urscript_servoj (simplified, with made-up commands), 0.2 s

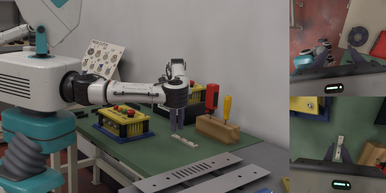R joints 98 75 -90 105 -89 102 -38, 407 -424 54, -5 -9 -100, 93 -37 -1, 27. L joints 110 71 -76 125 115 -112 -28, 316 300 168, 0 0 -100, 100 4 0, 84. Torso joints 287. Base. Camera -907 -1059 598, 82 50 -27, 53 -85 3
right: servoj([1.7042, 1.3005, -1.5674, 1.8246, -1.5569, 1.7732, -0.6703])
right: rq_move(201)
left: servoj([1.9121, 1.2357, -1.3265, 2.1774, 2.0101, -1.9574, -0.4923])
left: rq_move(88)
set_torso([0.287])
set_base([0.000, 0.000, 0.0000])

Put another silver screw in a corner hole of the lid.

right: servoj([1.6814, 1.3177, -1.5734, 1.7838, -1.5879, 1.7448, -0.7298])
